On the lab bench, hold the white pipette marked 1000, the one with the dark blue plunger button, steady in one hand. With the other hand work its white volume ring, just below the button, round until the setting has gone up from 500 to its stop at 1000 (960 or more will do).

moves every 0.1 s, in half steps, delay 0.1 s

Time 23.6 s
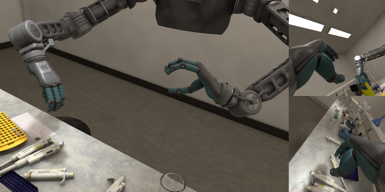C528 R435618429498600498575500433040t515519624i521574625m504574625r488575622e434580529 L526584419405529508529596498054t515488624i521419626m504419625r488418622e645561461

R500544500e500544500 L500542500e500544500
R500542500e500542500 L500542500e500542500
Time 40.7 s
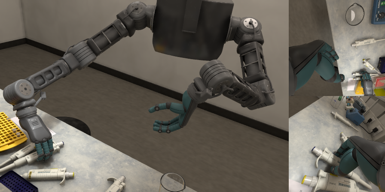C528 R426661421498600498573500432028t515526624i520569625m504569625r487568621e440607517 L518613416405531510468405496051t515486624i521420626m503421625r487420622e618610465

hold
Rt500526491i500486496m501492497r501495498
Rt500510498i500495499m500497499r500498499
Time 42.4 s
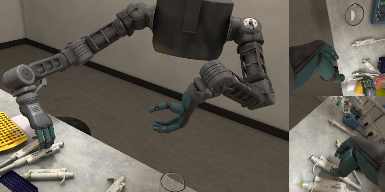C528 R429644424498600498573500432040t515519624i521574625m504574625r488574621e435606524 L518613416405531510468405496051t515486624i521420626m503421625r487420622e618610465

R544442550
R538456542
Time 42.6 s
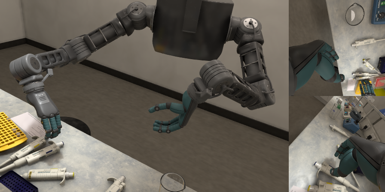C528 R434638430497600498573501432039t515520624i521574625m504574625r488574621e432605530 L518613416405531510468405496051t515486624i521420626m503421625r487420622e618610465

R528468532
R516482518
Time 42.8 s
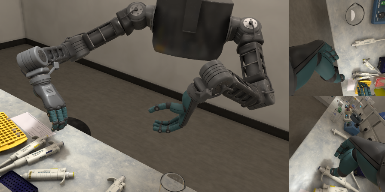C528 R437634433497600498573500432039t515520624i521574625m504574625r488574621e430605534 L518613416405531510468405496051t515486624i521420626m503421625r487420622e618610465

R506494508
hold
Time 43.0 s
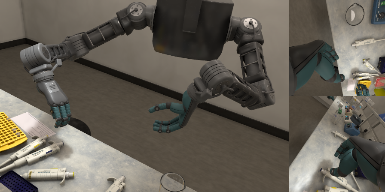C528 R438634434498600498573500432039t515520624i521574625m504574625r488574621e429605535 L518613416405531510468405496051t515486624i521420626m503421625r487420622e618610465

hold
hold
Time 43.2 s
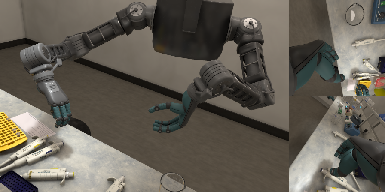C528 R438634434498600498573500432039t515520624i521574625m504574625r488574621e429605535 L518613416405531510468405496051t515486624i521420626m503421625r487420622e618610465

hold
hold
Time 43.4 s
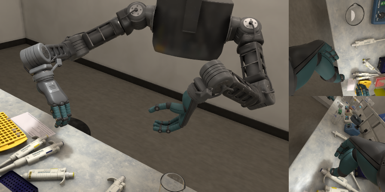C528 R438634434498600498573500432039t515520624i521574625m504574625r488574621e429605535 L518613416405531510468405496051t515486624i521420626m503421625r487420622e618610465

hold
hold
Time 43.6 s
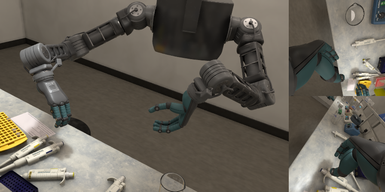C528 R438634434498600498573500432039t515520624i521574625m504574625r488574621e429605535 L518613416405531510468405496051t515486624i521420626m503421625r487420622e618610465

hold
hold
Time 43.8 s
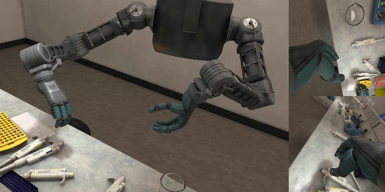C528 R438634434498600498573500432039t515520624i521574625m504574625r488574621e430605535 L518613416405531510468405496051t515486624i521420626m503421625r487420622e618610465

done
